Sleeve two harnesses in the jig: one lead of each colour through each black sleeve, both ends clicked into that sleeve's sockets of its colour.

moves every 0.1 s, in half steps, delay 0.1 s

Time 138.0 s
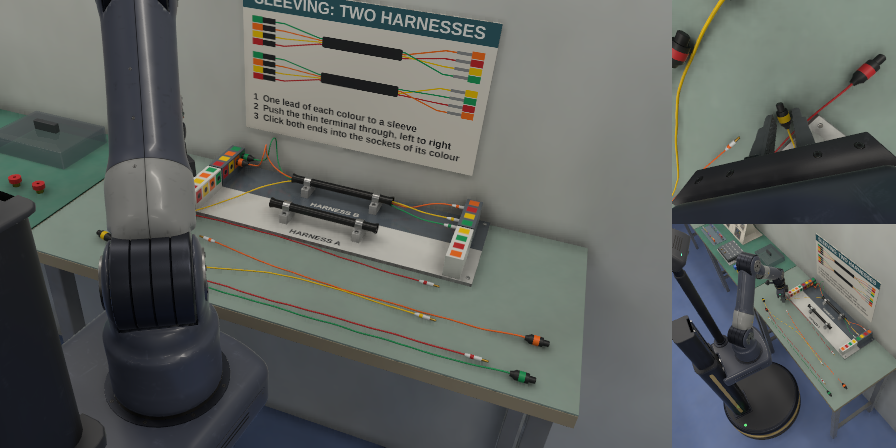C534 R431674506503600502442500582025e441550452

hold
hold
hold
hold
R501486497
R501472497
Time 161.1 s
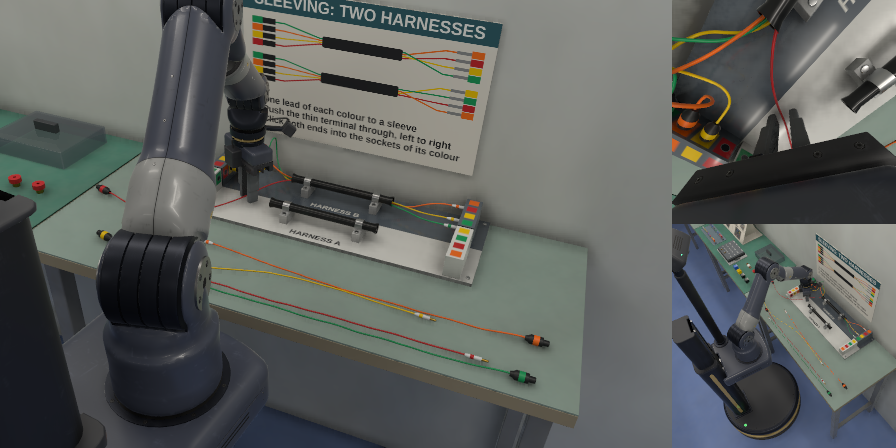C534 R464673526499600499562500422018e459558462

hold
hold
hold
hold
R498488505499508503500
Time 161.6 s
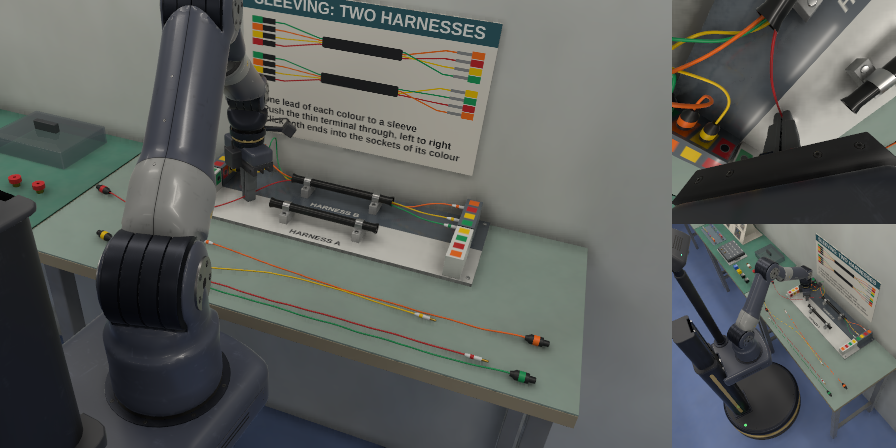C534 R464673526499600499562500422000e459558462

R497478516499520503500
R502470529497534503500
R508468538496544506500
R527480537498542505500
R545492530501534504500
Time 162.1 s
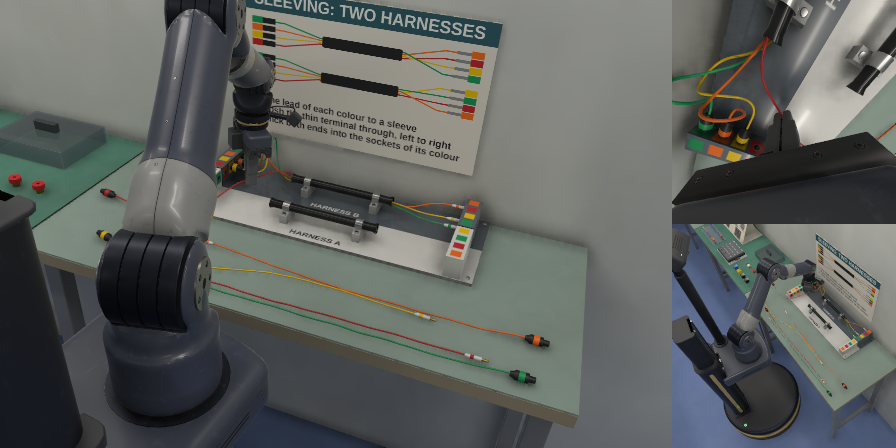C534 R464667533496600498538500408000e460560464

R559500521503534501500
R561500514506534500500
R548500508507526497500
R531498503507518497500
R515498501506510498500
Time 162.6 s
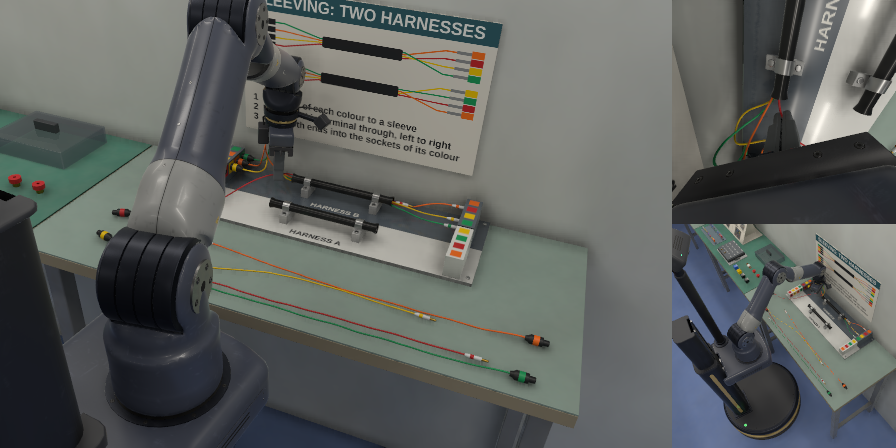C534 R478667539496600503511503401000e466564466

R506498498
hold
R499498498500500500500
R499498498
hold
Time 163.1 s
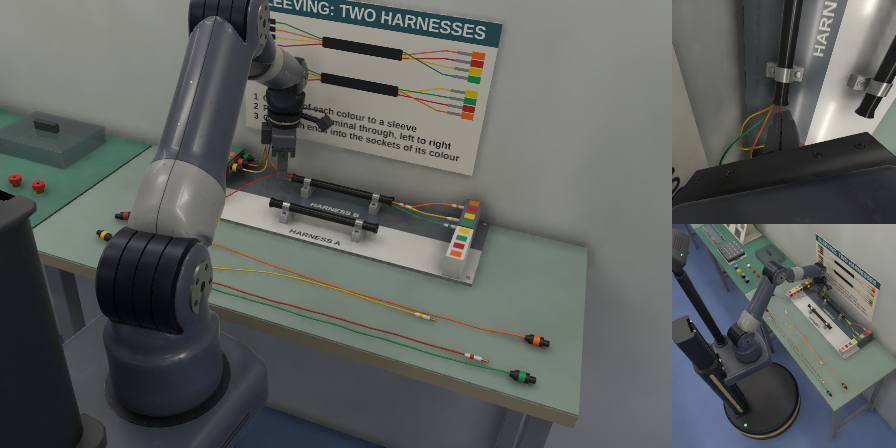C534 R479667539496600505508505400000e467563465

hold
hold
R501498497500500500518
hold
hold
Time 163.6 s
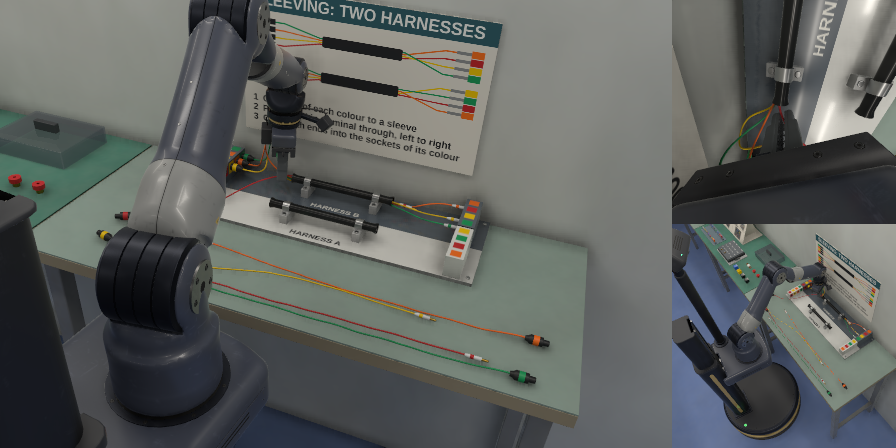C534 R480667539496600505508505400010e467563465

hold
R499496498
R499488496
R502478493
R509462484500502500500
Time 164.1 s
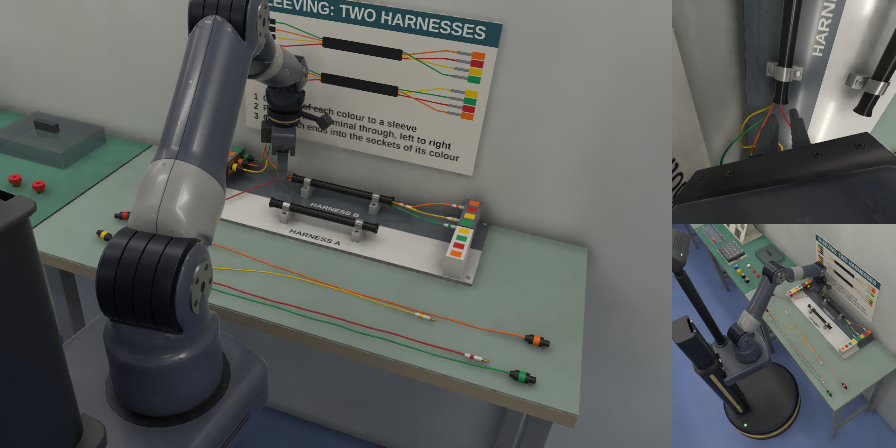C534 R479665538496600505508505400019e467563465

R523448476502504499491
R553450470504510499500
R584462467504516499500
R607474467503520497500
R614488468503522497500
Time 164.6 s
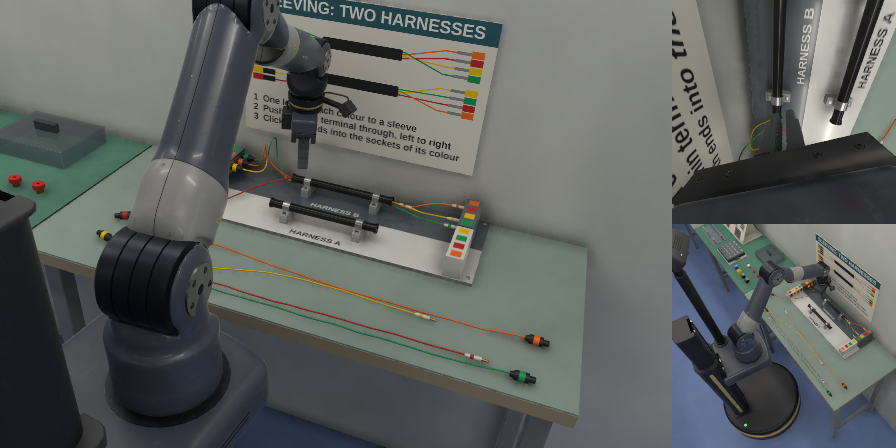C534 R493654532498600507498507400009e471555457

R620498468504524499500
R622504467506524498500
R617508469505522496500
R611510471505522496500
R601512473506520498500
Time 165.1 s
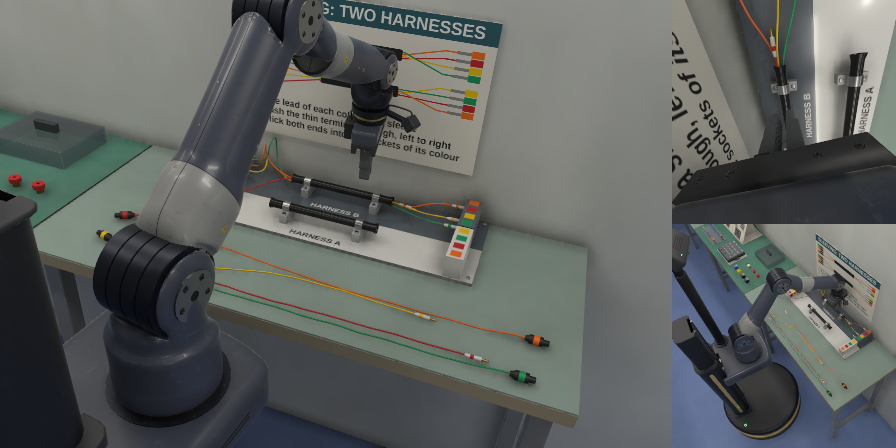C534 R525655524502599511478511403009e484557453

R585510477506516498500
R562508483504512499500
R539506490502508499500
R517502494
hold
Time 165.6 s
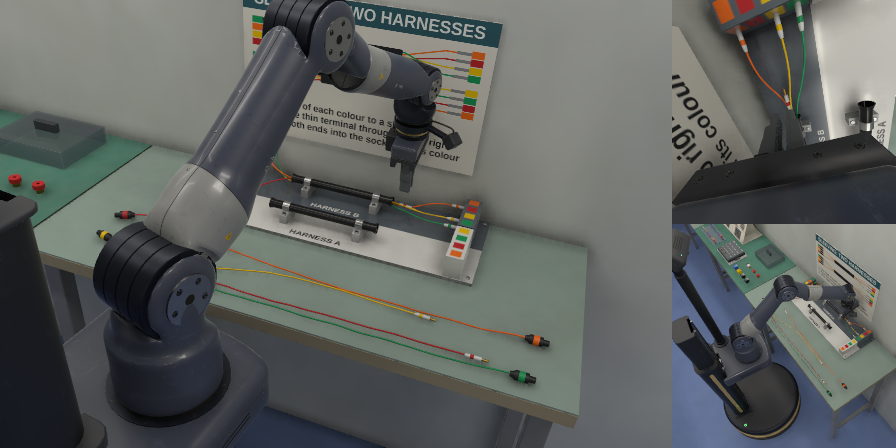C534 R543658520504599514466515407009e494561451

R499498498
hold
hold
R499498498
hold
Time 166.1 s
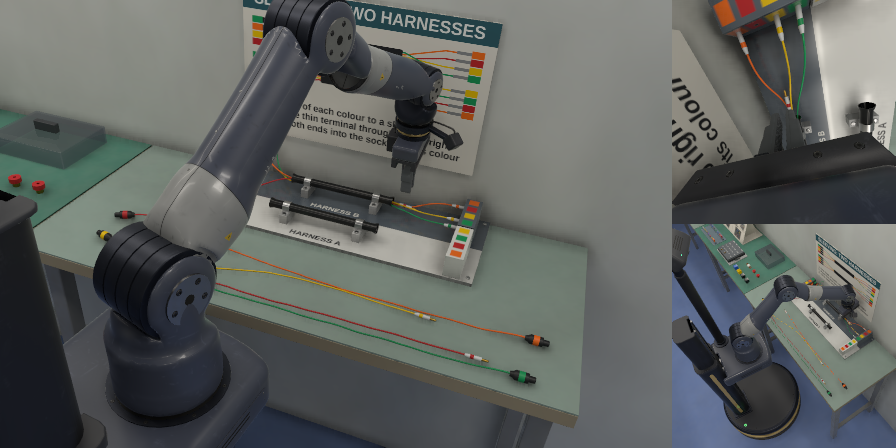C534 R543658519504599514466515407009e495561451

R497498499
hold
hold
hold
hold
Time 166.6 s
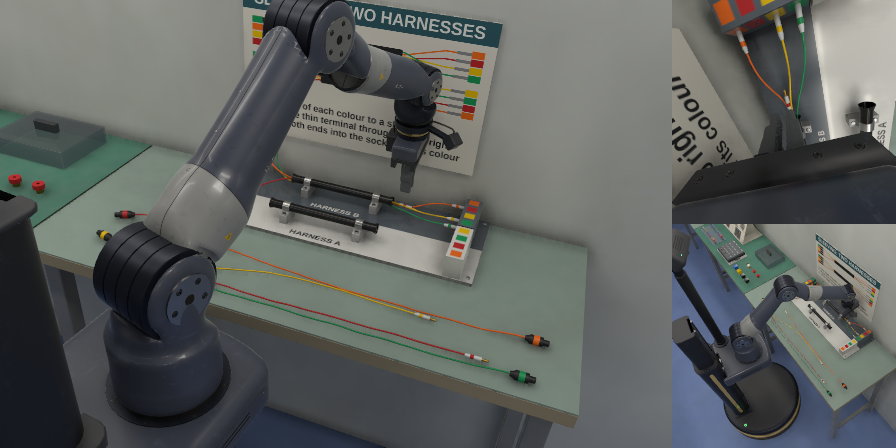C534 R543658520504599514466515407009e495561451

hold
hold
hold
hold
hold
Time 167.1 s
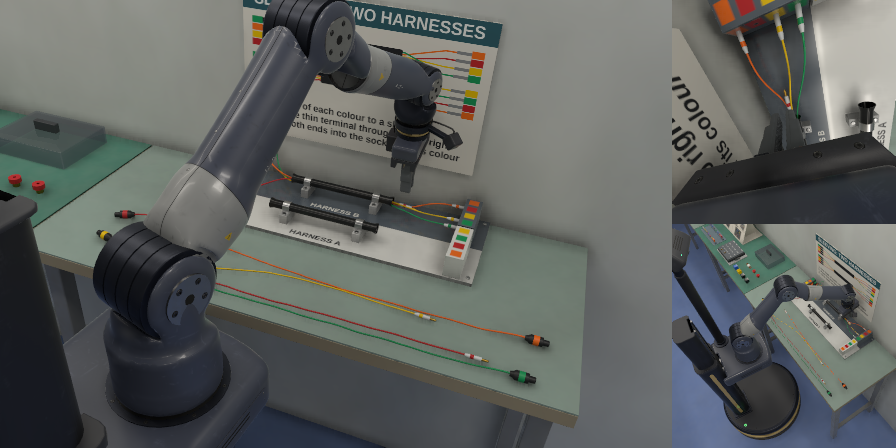C534 R543658520504599514466515407009e495561451

hold
hold
hold
hold
hold
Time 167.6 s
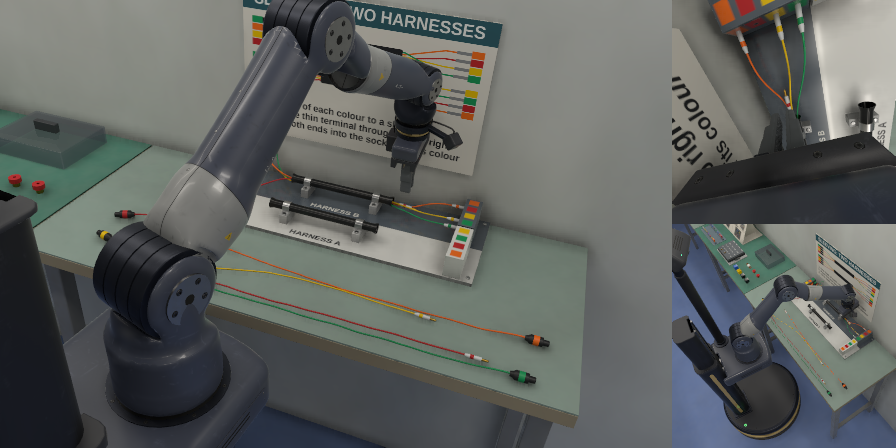C534 R543658520504599514466515407009e495561451

hold
R496512484503498507491
R493526470506496515500
R496532472506496517500
R497534480505498513500
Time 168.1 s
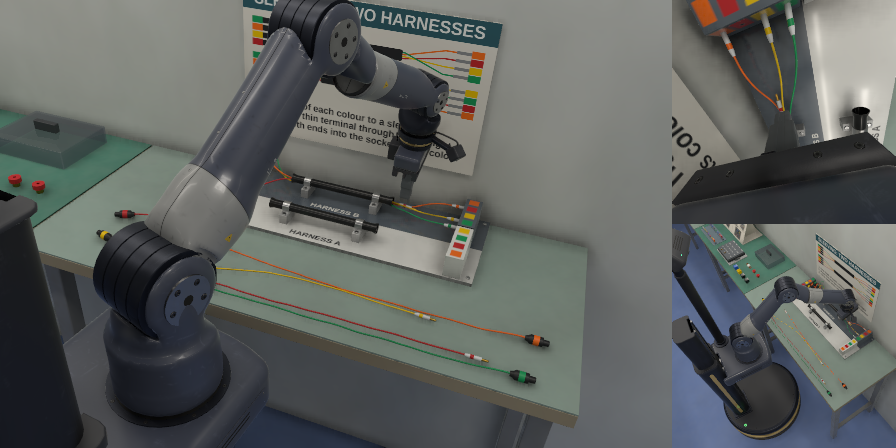C534 R542662516497599517467515407000e496561450

R498526488
R498516494
R501506502
R502500506
R503498509
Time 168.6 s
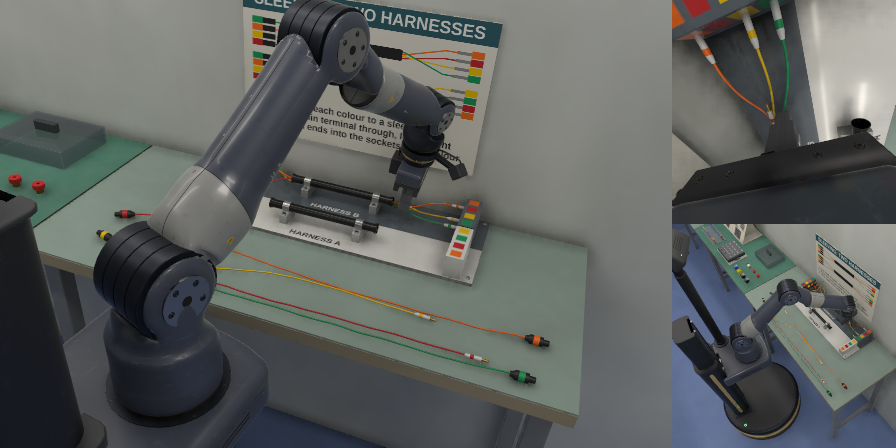C534 R542667515493598518467515407000e499564450

R505498513
R506498515
R503498514
R504498511
R503498507502498499510
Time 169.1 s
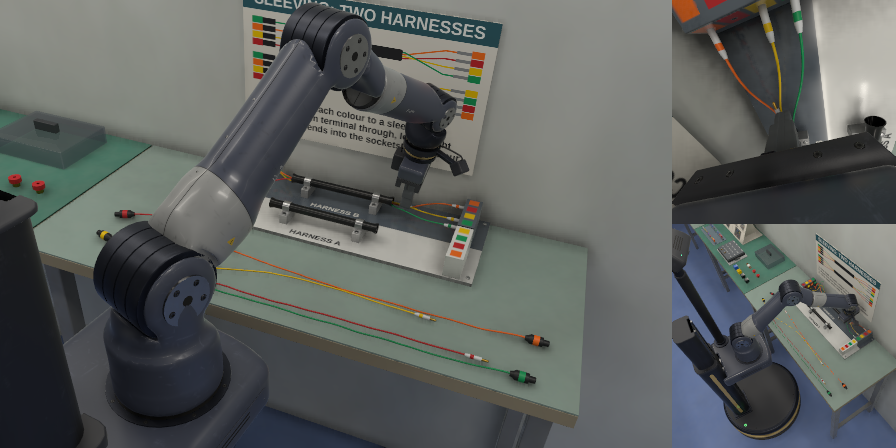C534 R543667518493598518467514407000e500566452

R501498502
R499498496500500500500
R498498494
R498498494
hold
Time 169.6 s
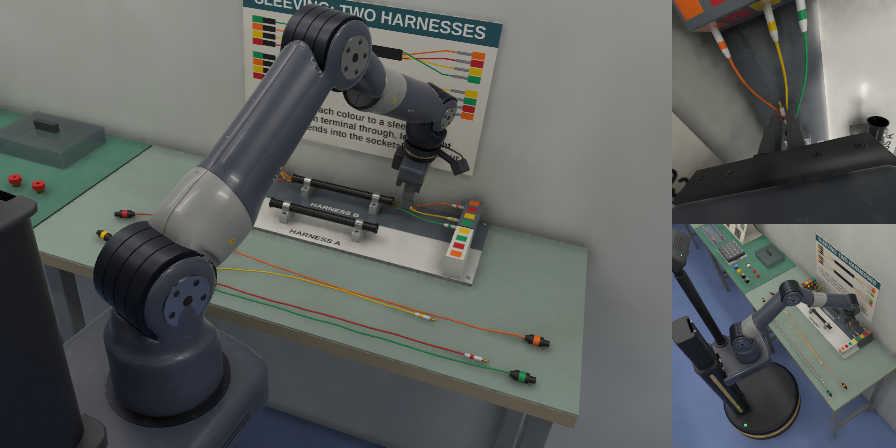C534 R543667519493598518467515407010e500567452

hold
hold
hold
hold
R499504498503498503500
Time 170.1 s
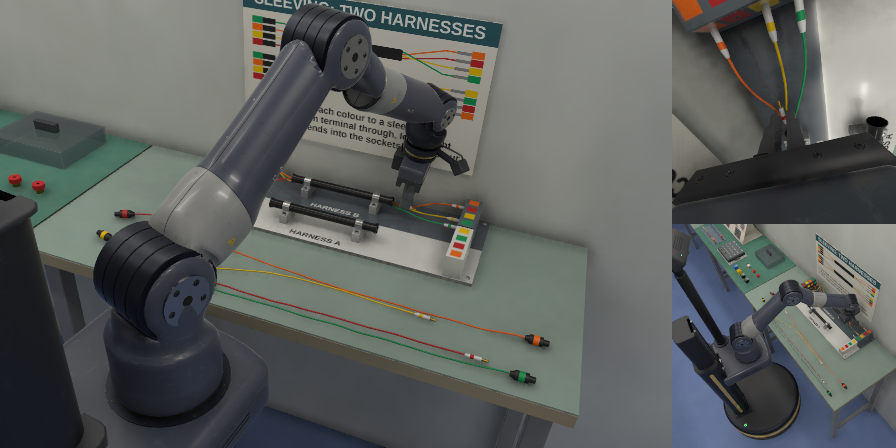C534 R543667519493598518467515407010e500567452

R498510501506496504500
R499514503508494504500
R499514503507494502500
R498508501503498503500
R497502499501500502500
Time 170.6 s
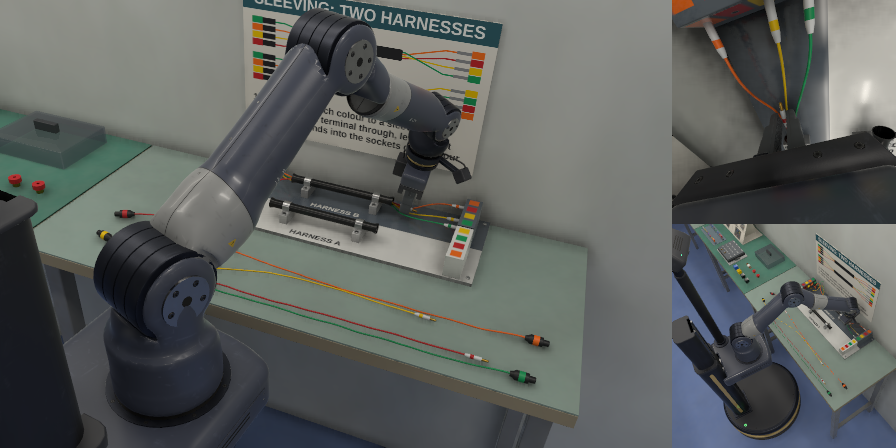C534 R544670519489597523471519406010e502568452

hold
R497500499500500500490
hold
hold
hold
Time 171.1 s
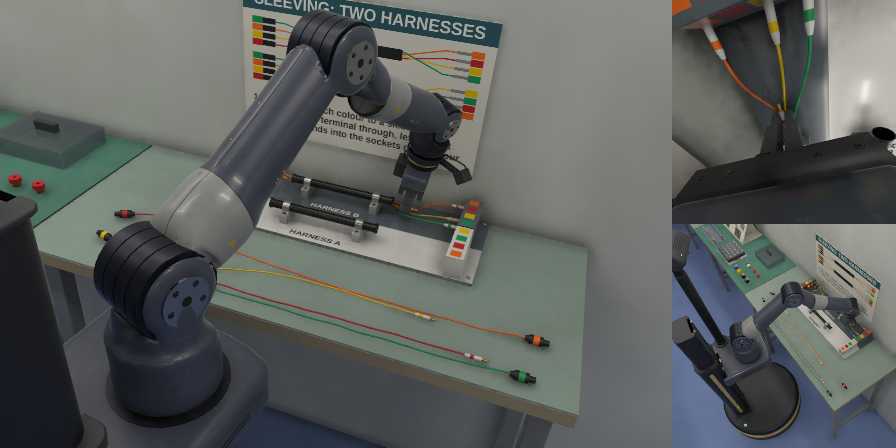C534 R544670519489597522470518406006e502568452

hold
hold
R503494497
R511486494
R518472491
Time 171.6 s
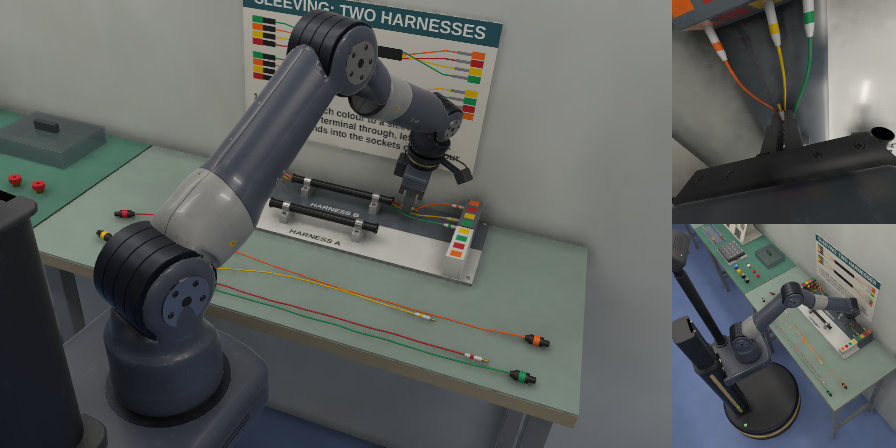C534 R544669519489597522470518406005e502568452

R524462489
R532460488500502494500
R538468488498506488500
R550486486497508482500
R558506485498510477500
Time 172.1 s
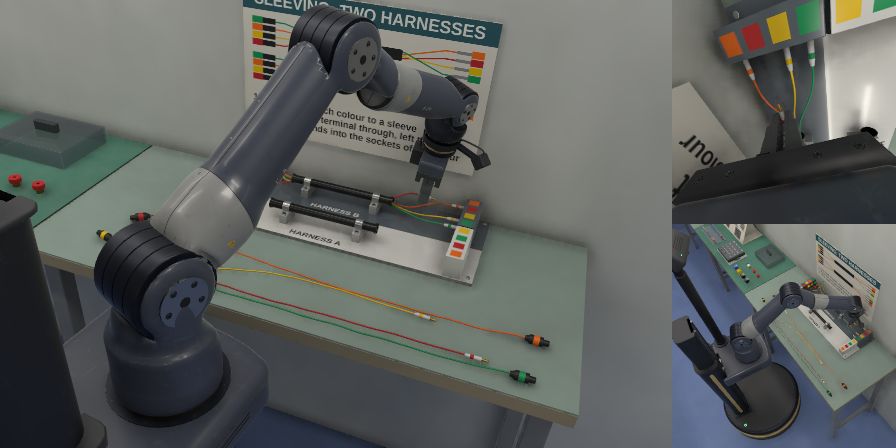C534 R553661516495598522469519407005e503566449

R550522486497510480500
R536528489497506486500
R522524492
R511514496
R503504497
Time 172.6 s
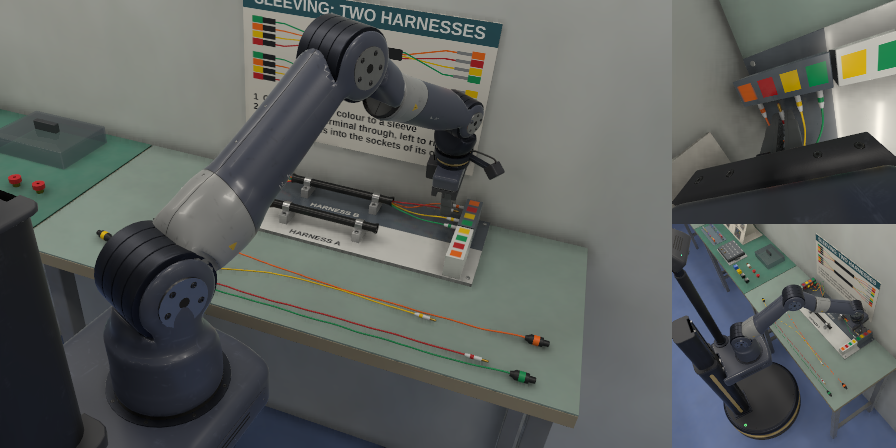C534 R564667514508598520466521408005e506569449

hold
hold
hold
R500500500503500501500
R504500499503500503500
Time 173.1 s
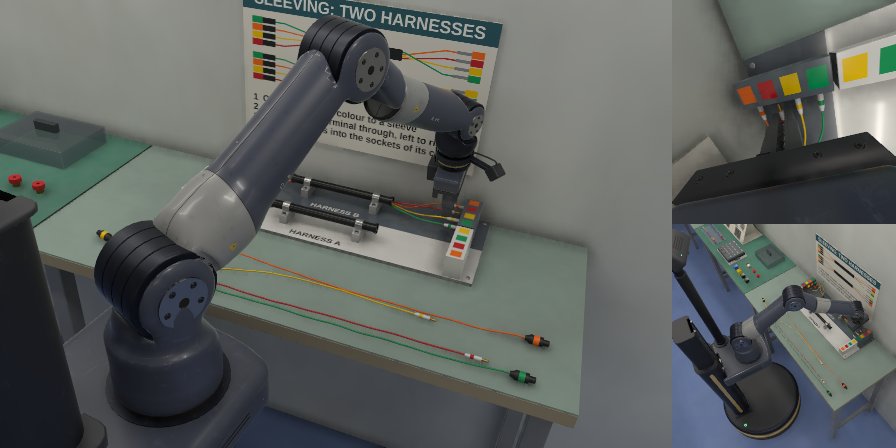C534 R564667514508598520466521408005e506569449

R507500497503500503500
R507500497
R507500495
R509498495
R511498494
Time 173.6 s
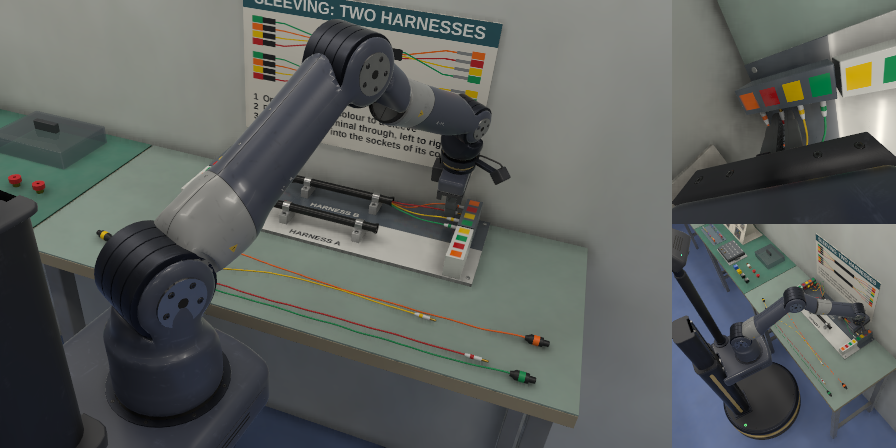C534 R566668513506597522466523409005e508570449

R512498493
R514498493
R516498492
R518498491
R520498490
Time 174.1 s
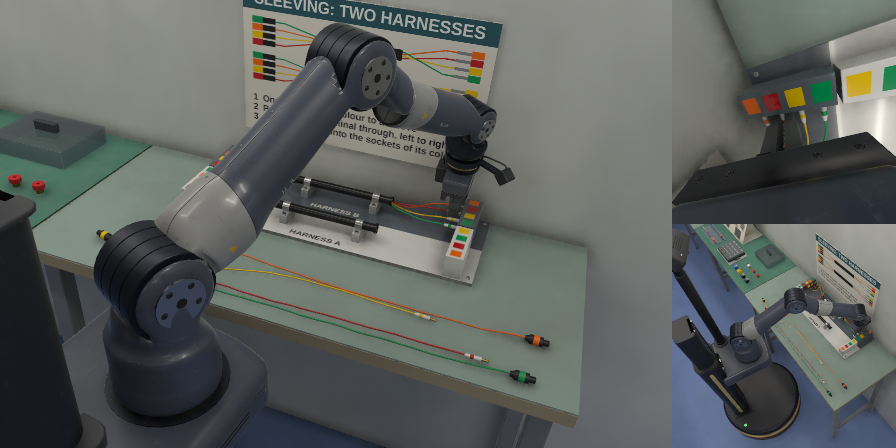C534 R567668513506597522466522409005e509571449

R516498492
R520498490
R501498497500500500500
R501500497501502497500
R501500497
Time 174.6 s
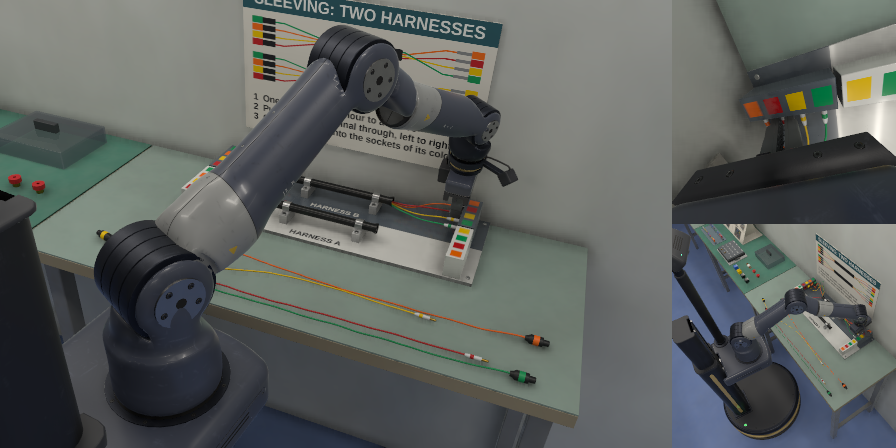C534 R568668512505597522466522409005e510572448

R503500497499500498500
hold
hold
R500498496
R499498496500500500510
R499498496500500500506
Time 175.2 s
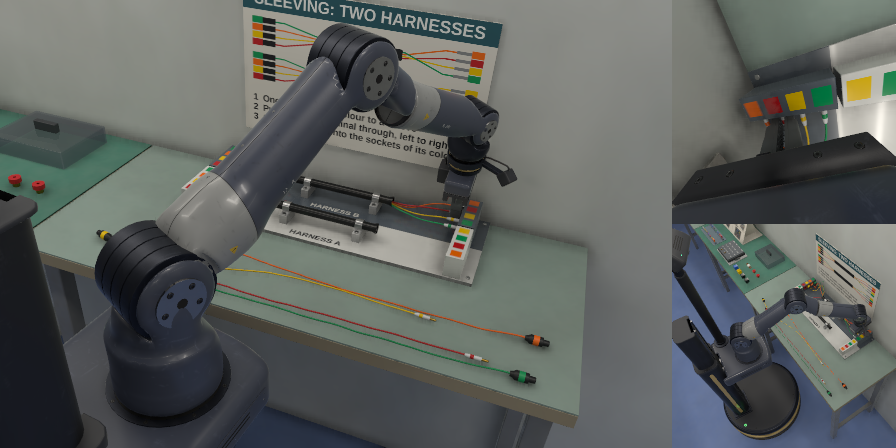C534 R568668512506597522466523409006e509571448

hold
R497498499
R497496499
R497488497
R493478494500502500500
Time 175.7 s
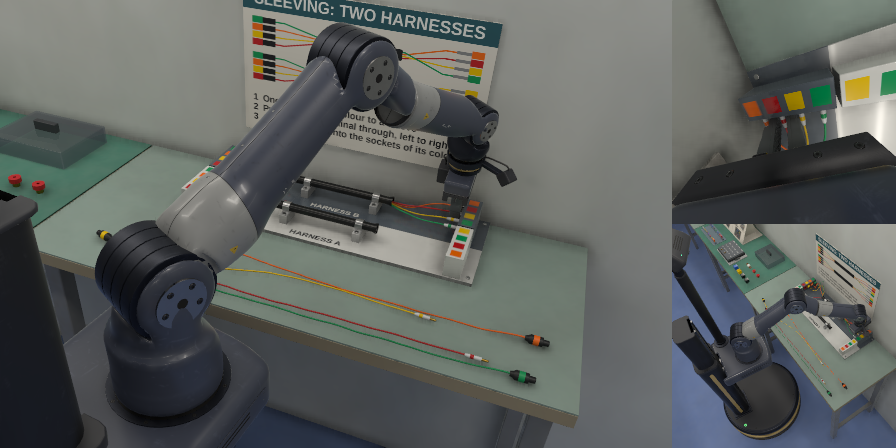C534 R568667512505597522466523409011e509571448

R479464491499508503500
R460452489500518504514
R433450491498530507500
R407454492498540511500
R389468494498546511500
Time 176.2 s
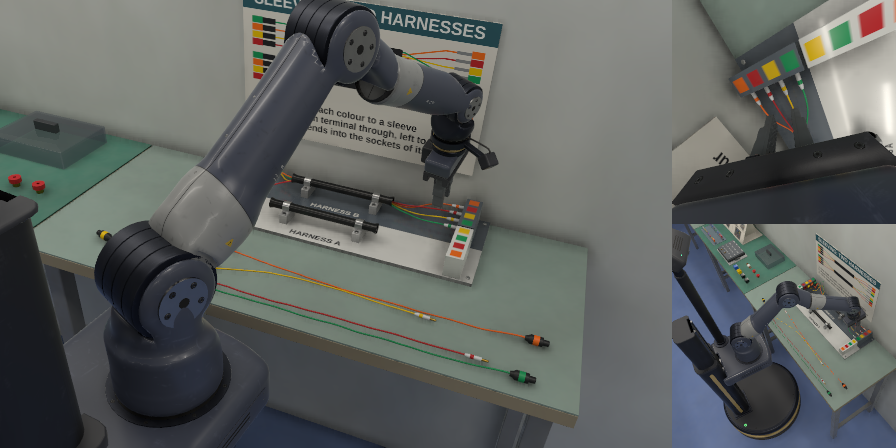C534 R556657510505598520450520416025e502562445

R379478496498552511500
R373490496497556514500
R370498495497558514500
R368502496496560512500
R373502496496558512500
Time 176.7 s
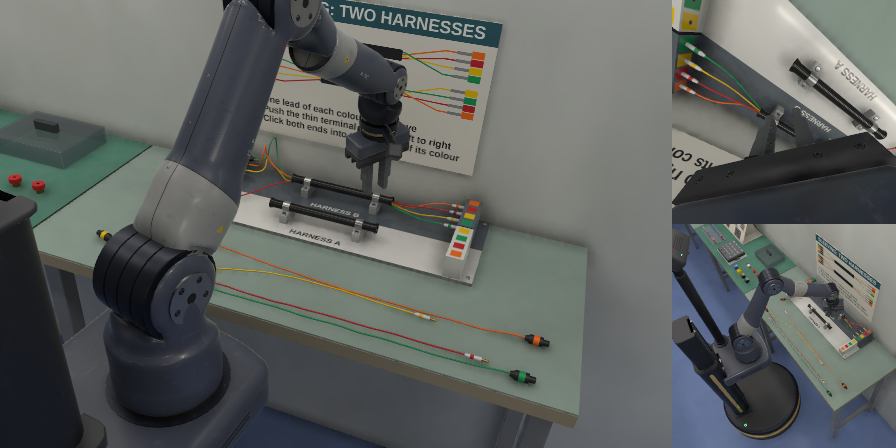C534 R523653509504599515413511452025e484548441

R373502496496558512500
R373502496495558510500
R373502496495558510500
R370502495495558508500
R370502495496558508500
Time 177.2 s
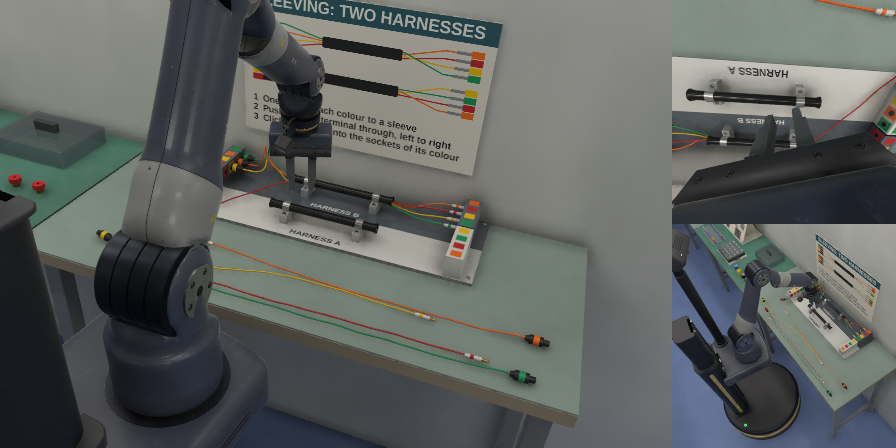C534 R488654508503600509400502504025e468543440

R371502497496560508500
R375502497495558508500
R373504498495558508500
R377508497496556506500
R388510497495552504500
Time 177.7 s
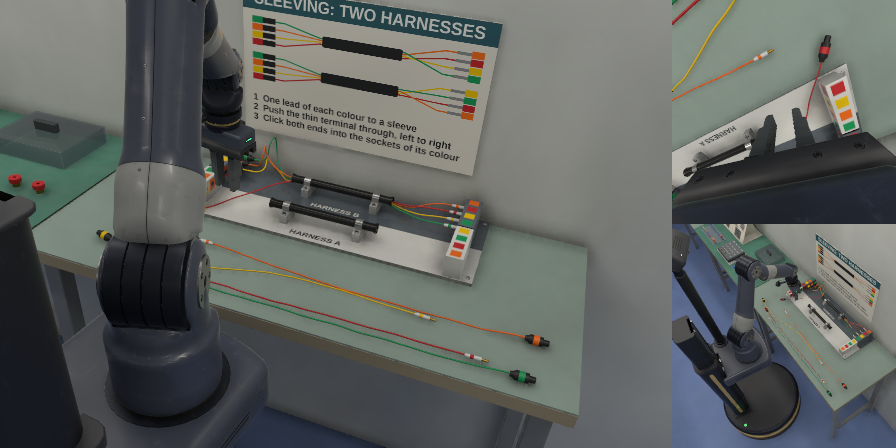C534 R453655507501600503417499556025e454541440

R403512498495544504500
R421512500497536503500
R446510499497526503500
R467504497499516503500
R487500499501508502500
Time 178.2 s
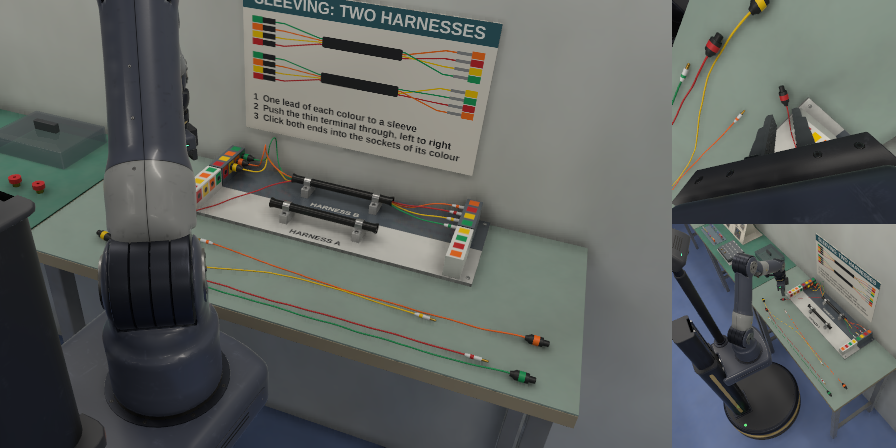C534 R431658507501600499440501580025e444544444

hold
hold
R501500497
R501502497
R501510497
R501522497
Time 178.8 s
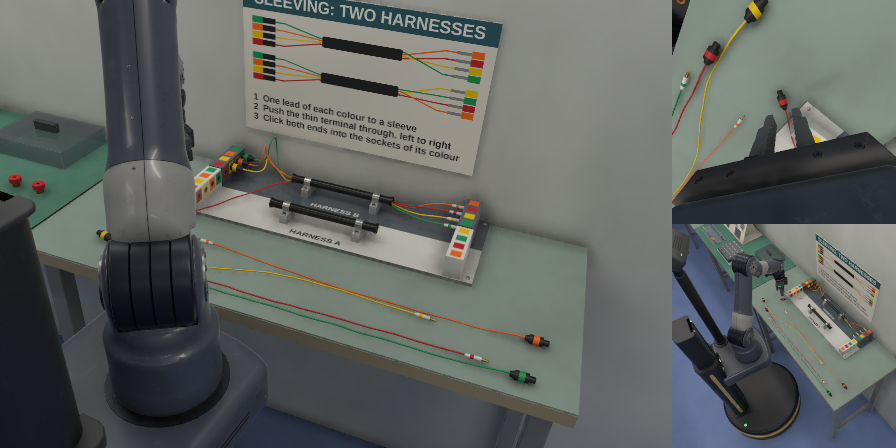C534 R430659507500600500442500582025e443544444

R502540495499502503500
R501550497
R501550497
R501542497
R501528497
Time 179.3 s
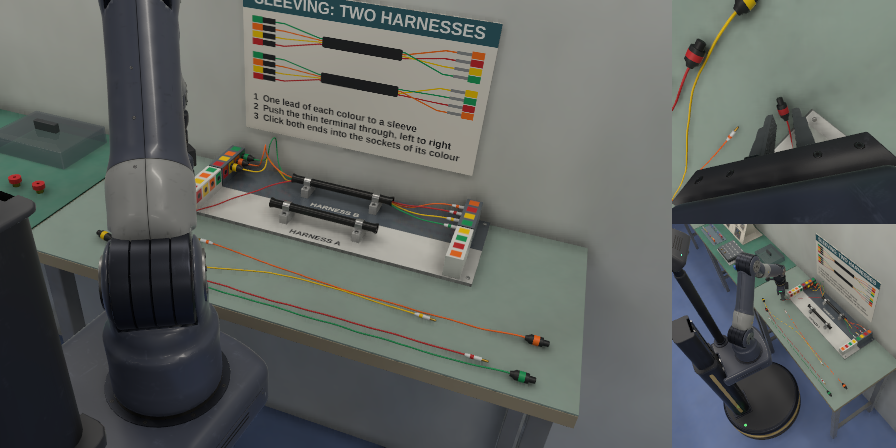C534 R430669506499600499443500582025e442548450

R502516499
hold
hold
R501498497500500500475
hold
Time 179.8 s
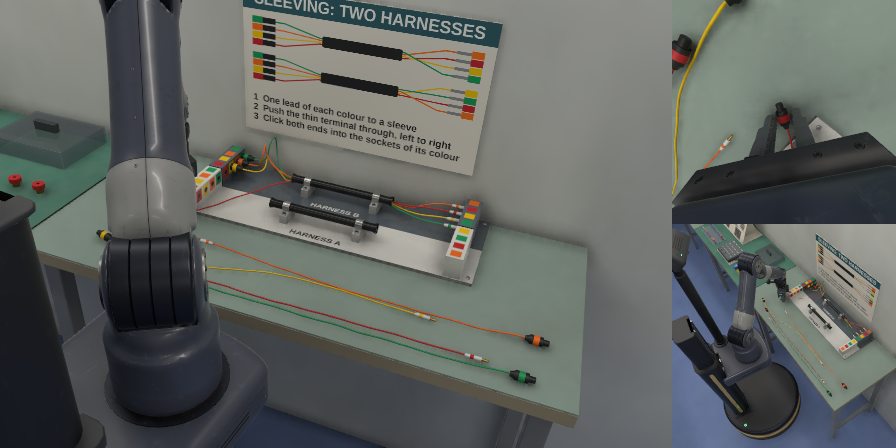C534 R430674506499600499443500582025e442551453

hold
hold
hold
hold
R501488497
R501474497
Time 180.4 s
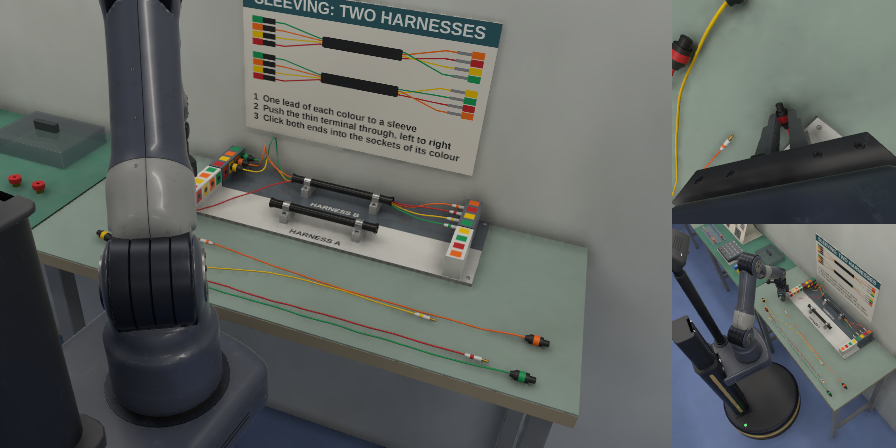C534 R430674506499600499443501582015e442551453

R503454501502502499500
R508440504504506499500
R521436511507516497500
R538442522514528497500
R556458537522542496500
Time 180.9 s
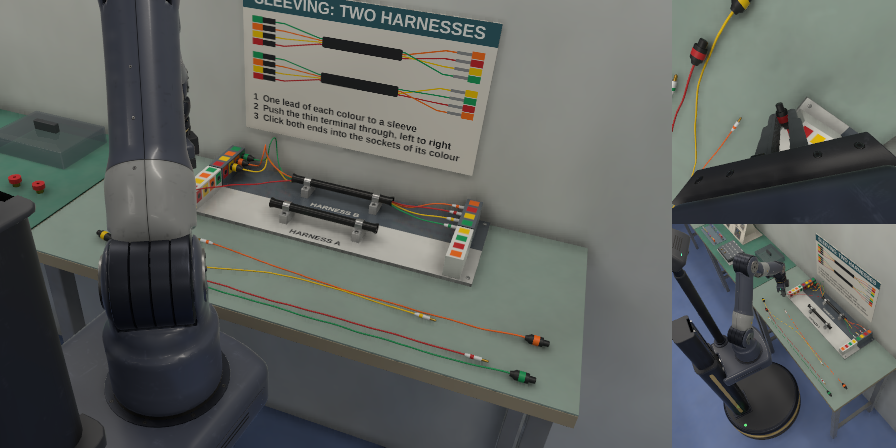C534 R433660508501600503450498587015e444545446

R567476548531554497500
R570492557536560499500
R568502562537560503500
R560514565539558507500
R552522566538554509500
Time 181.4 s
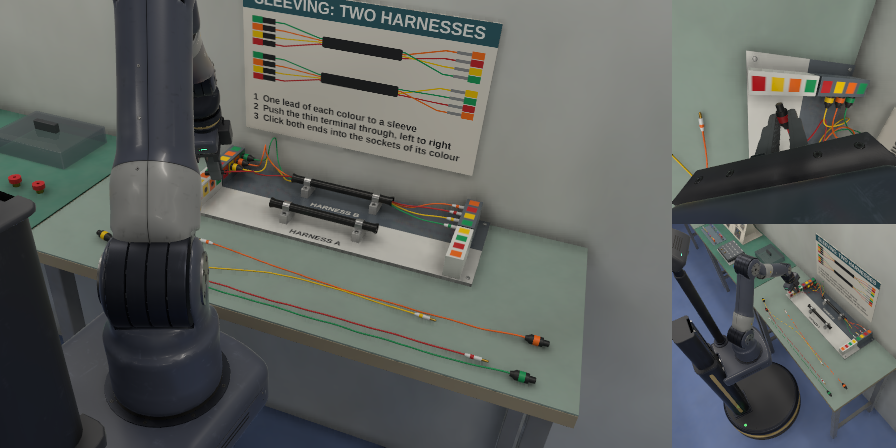C534 R451657523509595530499470595015e449543443

R537528559531544510500
R525534550524532508500
R512532538514518503500
R503526525507506502500
R499518513504502500500
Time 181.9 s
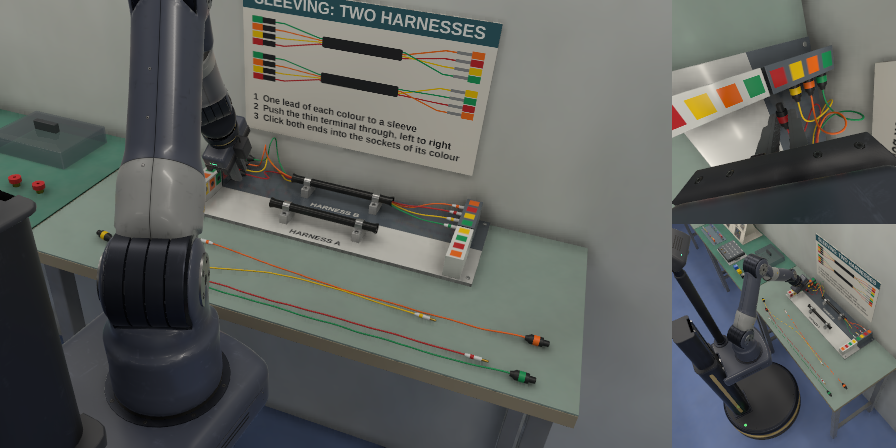C534 R458665537516587546529452582015e451550453

R500508506
hold
hold
hold
R497498499
R496500500
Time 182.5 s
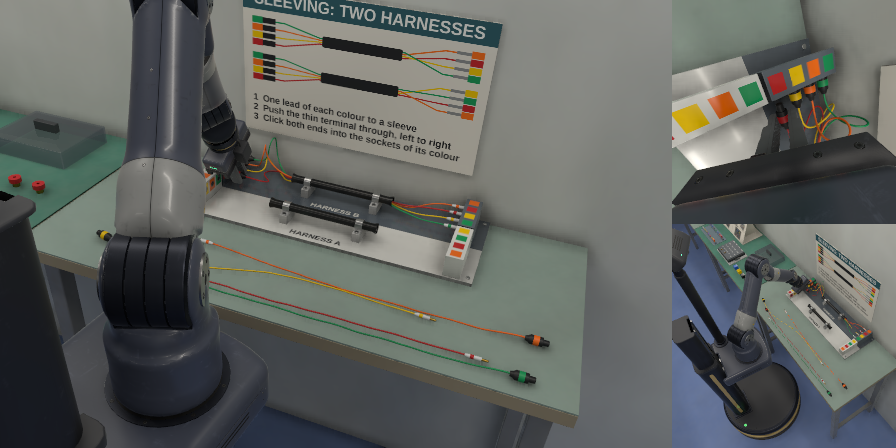C534 R458667539516587547530450582015e451552455

R494500500
R493498503
R491498503
R490500502
R490498502
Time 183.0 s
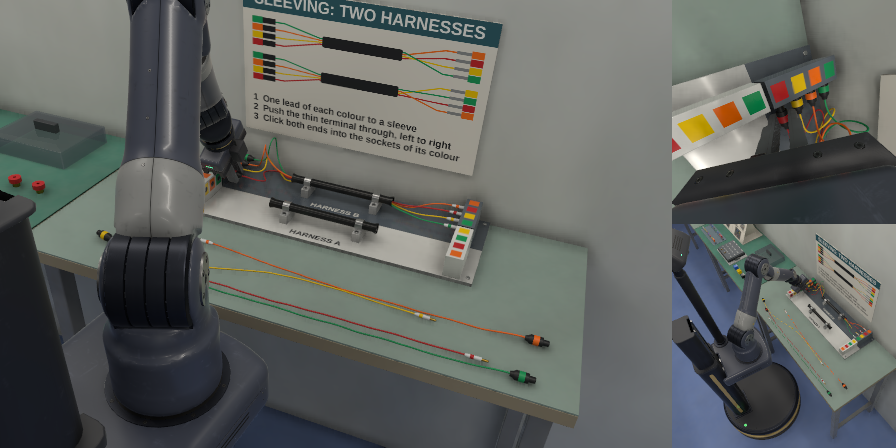C534 R455667540516587547530450582015e450552456

R488500502
R488500502
R486500503
R484500504
R481500505
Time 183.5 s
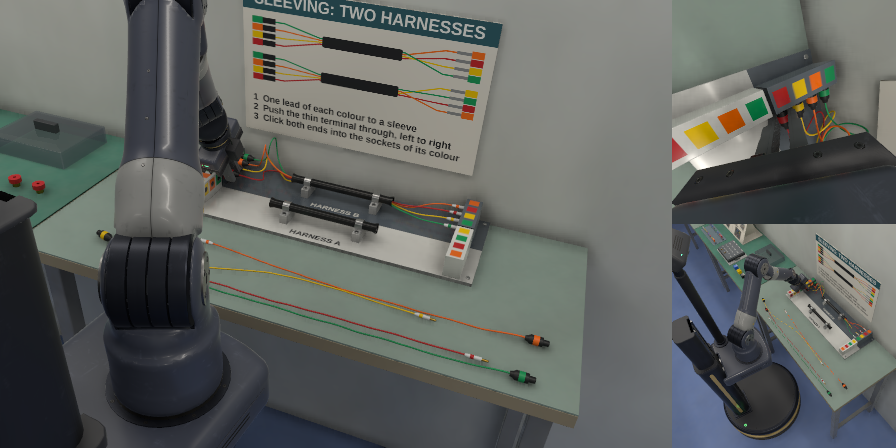C534 R454667540517587547530450582015e448553456

R479500506
R481500505
R477500506
R499500498501498502500
hold
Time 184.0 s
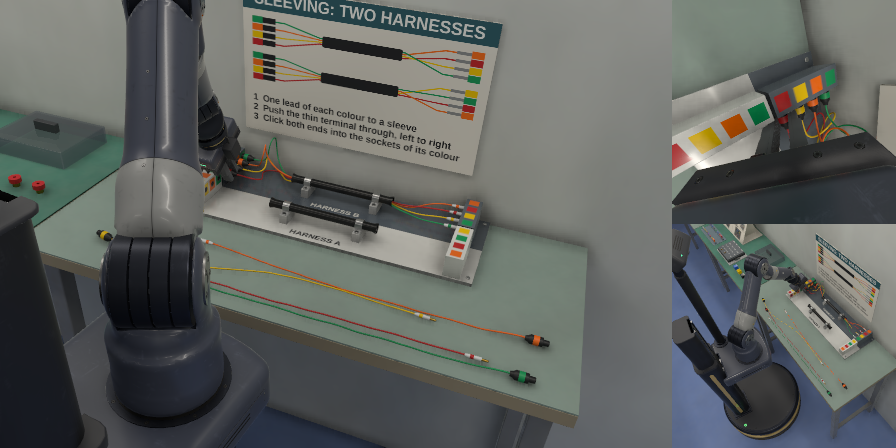C534 R453667541518587546530451582015e447553457

hold
hold
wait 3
R499498498500500500510
R499498498500500500504
R500498496
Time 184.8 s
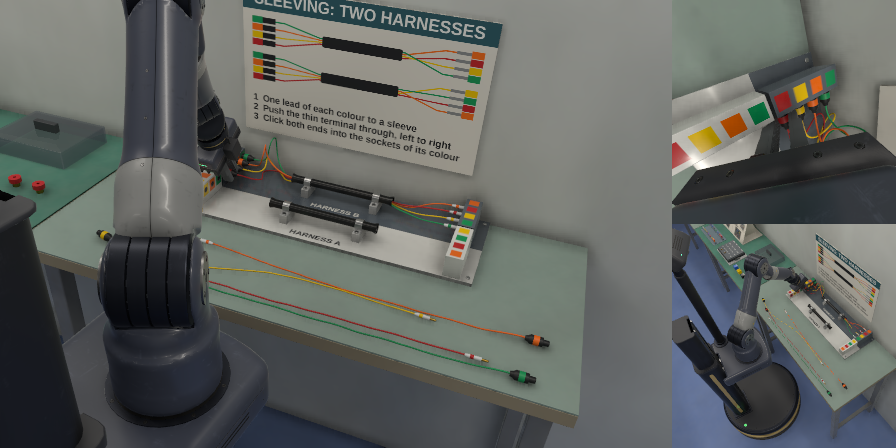C534 R453667541517587547530450582020e448553457

R501490491
R500480487
R496468478499496498500
R494458468496490495490
R491458459492480490500
